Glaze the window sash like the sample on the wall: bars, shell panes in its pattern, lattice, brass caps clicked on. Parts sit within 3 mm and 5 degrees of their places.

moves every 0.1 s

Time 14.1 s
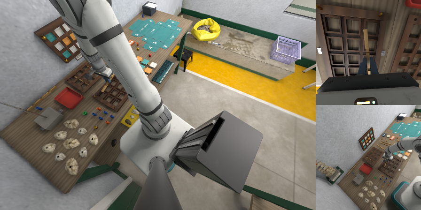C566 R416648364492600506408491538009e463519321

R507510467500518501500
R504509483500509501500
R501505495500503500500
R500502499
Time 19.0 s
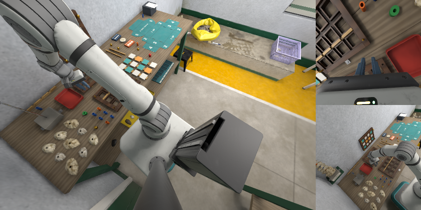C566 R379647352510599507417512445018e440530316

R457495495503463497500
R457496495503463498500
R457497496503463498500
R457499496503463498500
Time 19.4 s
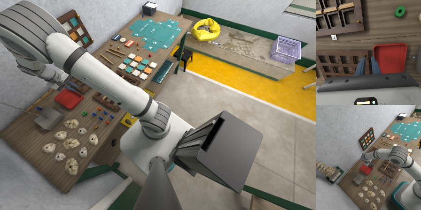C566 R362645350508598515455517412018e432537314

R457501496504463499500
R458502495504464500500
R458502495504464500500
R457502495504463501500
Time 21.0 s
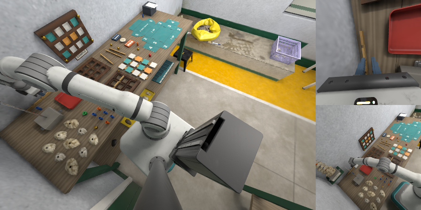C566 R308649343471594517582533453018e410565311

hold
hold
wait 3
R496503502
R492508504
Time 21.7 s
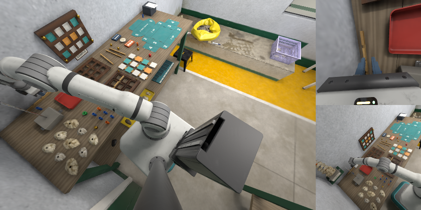C566 R307649344471594517582534453018e409565311

R487517508
R484523509500499500500
R486525509
R489522506
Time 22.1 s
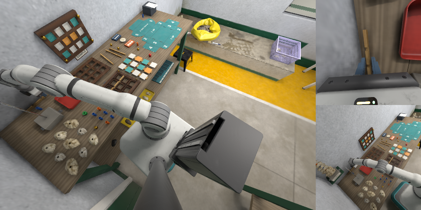C566 R301658347471594516582533454018e405578313

R494515503
R497509502
R499504501
hold
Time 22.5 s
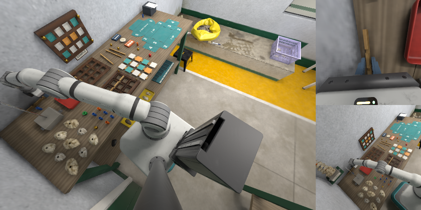C566 R300662348471594516582533454018e404584314

hold
R500500500500500500482
hold
hold
hold
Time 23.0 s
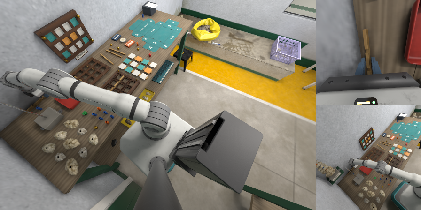C566 R300662348471594516582533454018e404584314

hold
hold
hold
hold
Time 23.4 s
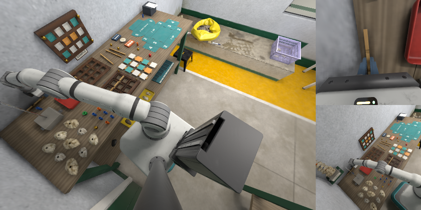C566 R300662348471594516582533454009e404584314

hold
hold
R503492498
R506483497
R512469496
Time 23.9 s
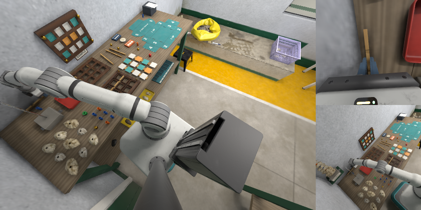C566 R301661347471594516582533454009e405580313

R520463497499500499500
R536466500498500497500
R552475505497500495500
R564482508497500494500
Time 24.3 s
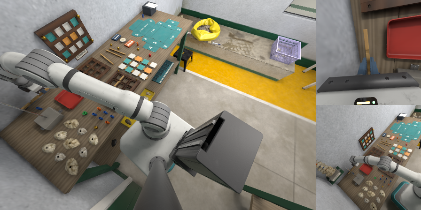C566 R314647347474595515583530453009e413560313

R570485509496500494500
R573490509496500494500
R573494509496500494500
R572497509496500493500
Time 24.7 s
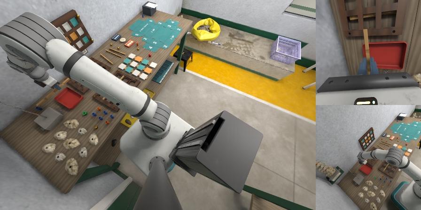C566 R342643351480598510585522452009e429540315

R573499509496500493500
R573500509497500493500
R573500509497500494500
R573500509496499493500
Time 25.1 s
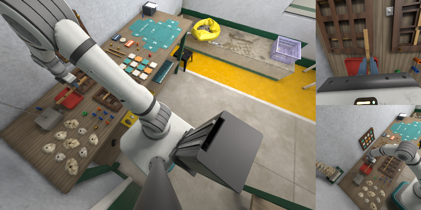C566 R371642354488599505586513451009e443528316

R573500510496499493500
R573501510496500493500
R572502509496500494500
R572505509496500494500
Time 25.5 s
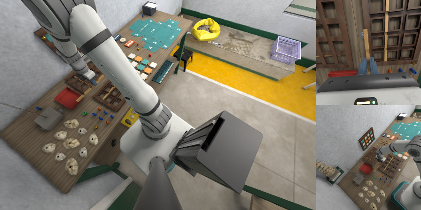C566 R400643357496600500587503451009e457521318

R571509510497500494500
R571512510497500493500
R567514509497499493500
R553518507497499495500
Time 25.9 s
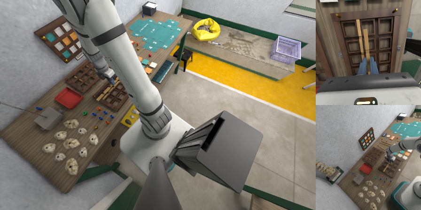C566 R427647361504600495587494451009e467518320

R536521505498500497500
R518520503499500498500
R507516502
R501509501
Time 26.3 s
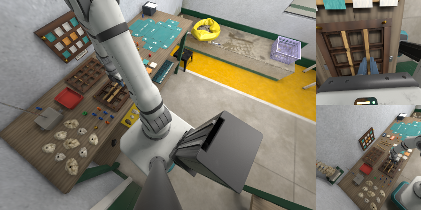C566 R437655362507599493587490452009e467520325

hold
hold
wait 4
R500502499
R500504499
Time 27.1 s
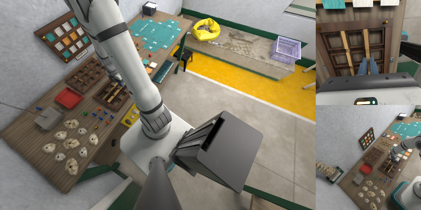C566 R437656362507599493587490452009e466520326

R501506500
R501507501500500499500
R502506502
R501504502
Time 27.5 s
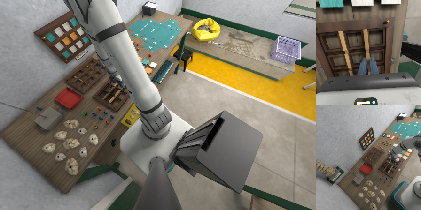C566 R438658362508599493587489452009e465522328

R501503501501500500500
R500503501502500499500
R499503502
R498503502501500500500
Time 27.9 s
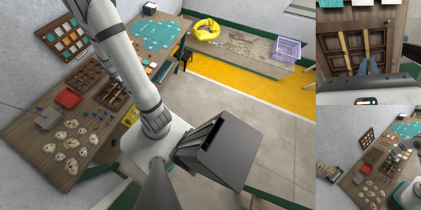C566 R437659363509599495587489451009e464522328

R499502501502500503500
R500501500503500506500
R500502500504500507500
R501501500504500506500
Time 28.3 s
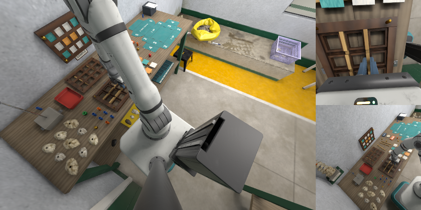C566 R437660363503600498587497451009e465521327

hold
R501500499
hold
hold
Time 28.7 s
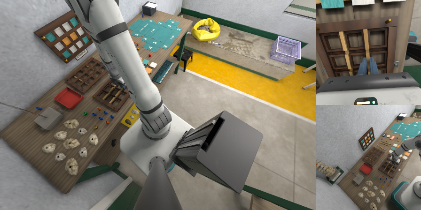C566 R437660362500600500587500451009e466521327

R500500500
hold
hold
R500500500500500500510
R500499500500500500506
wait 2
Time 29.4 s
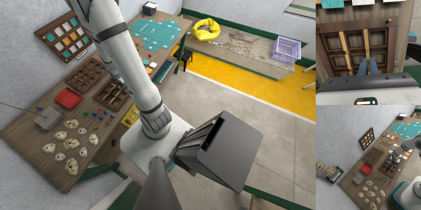C566 R437660362500600500587500451009e466521327

R500500500
hold
R500496500
R500488500
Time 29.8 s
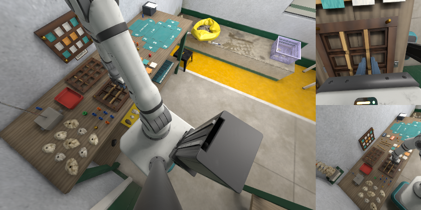C566 R437659362500600500587500451015e466520327

R496480505500504500500
R491476514500511500500
R484478527500520500500
R477485538500529500500
